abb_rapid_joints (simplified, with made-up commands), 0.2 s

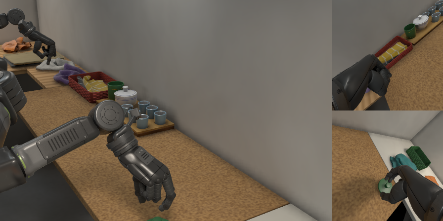R joints 120 135 -95 124 -127 84 -122, 193 -634 63, 2 2 -100, 33 -95 -1, 38, tips 16 20 125, 24 74 126, 7 73 126, -10 41 66, -21 40 59. L joints 105 72 -80 95 100 -67 -2, 538 354 154, -4 -9 -99, -90 44 0, 0, tips 21 -44 81, 17 -48 125, 6 -43 74, -10 -40 66, -22 -39 60. Torso joints 169. Base. Camera -392 -1237 602, 68 65 -35, 69 -72 0
T_ROB_R: MoveAbsJ [119.9,135.0,-95.2,124.4,-127.1,84.5,-121.9], v10, fine, tool0;
T_ROB_R: g_MoveTo 38.2;
T_ROB_R: Set_thumb [15.5,20.2,124.5];
T_ROB_R: Set_index [23.5,73.6,125.6];
T_ROB_R: Set_middle [6.7,73.2,125.5];
T_ROB_R: Set_ring [-9.9,40.7,66.0];
T_ROB_R: Set_little [-21.1,39.5,59.2];
T_ROB_L: MoveAbsJ [104.8,71.9,-79.5,94.5,99.7,-67.5,-1.7], v10, fine, tool0;
T_ROB_L: g_MoveTo 0.0;
T_ROB_L: Set_thumb [20.7,-44.4,80.6];
T_ROB_L: Set_index [17.2,-48.0,124.6];
T_ROB_L: Set_middle [6.1,-43.3,74.4];
T_ROB_L: Set_ring [-10.3,-40.2,66.4];
T_ROB_L: Set_little [-22.2,-38.9,59.5];
Set_torso [168.8];
Set_base [0.0,0.0,0.0];

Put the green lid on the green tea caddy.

T_ROB_R: MoveAbsJ [120.7,136.6,-97.4,119.7,-128.8,79.7,-125.9], v200, fine, tool0;
T_ROB_R: g_MoveTo 38.6;
T_ROB_R: Set_thumb [15.4,20.3,124.5];
T_ROB_R: Set_index [23.5,73.8,125.6];
T_ROB_R: Set_middle [6.7,73.3,125.6];
T_ROB_R: Set_ring [-9.9,40.7,65.7];
T_ROB_R: Set_little [-21.6,39.5,58.5];
T_ROB_L: MoveAbsJ [104.5,71.8,-79.6,94.5,99.7,-67.2,-1.8], v10, fine, tool0;
T_ROB_L: Set_thumb [20.7,-44.5,80.6];
T_ROB_L: Set_index [17.3,-48.3,124.2];
T_ROB_L: Set_ring [-10.3,-40.2,66.3];
T_ROB_L: Set_little [-22.1,-38.9,59.5];
Set_torso [169.9];
